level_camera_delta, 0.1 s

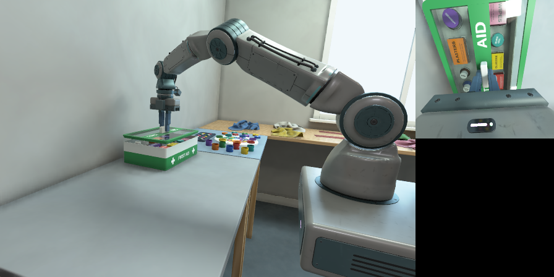R -165 163 938, 0 100 -1, 93 -1 -36, 14. Base. Camera 1097, 1 20 98, 100 -6 0

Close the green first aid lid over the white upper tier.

R496503522501500501496 B500500500
